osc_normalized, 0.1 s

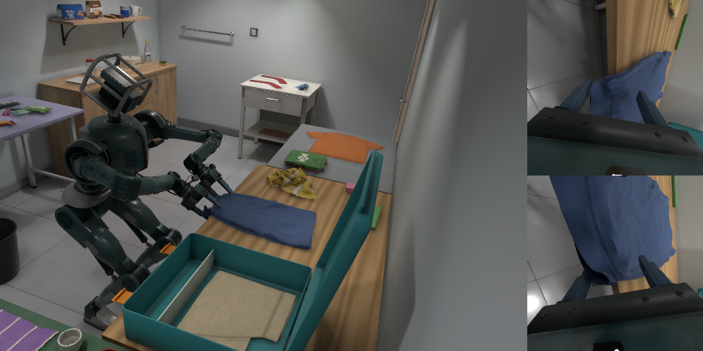R 494 -47 787, 78 20 -59, 61 -2 79, 81. L 493 94 787, 79 -3 -62, 59 -25 77, 80. Base. Camera 1016 -1310 1646, -22 87 -45, 95 29 9

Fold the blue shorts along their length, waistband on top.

[-0.022, 0.003, 0.013, 0.000, 0.000, 0.000, -0.30, -0.024, 0.002, 0.013, 0.000, 0.000, 0.000, -0.30, 0.000, 0.000, 0.000]
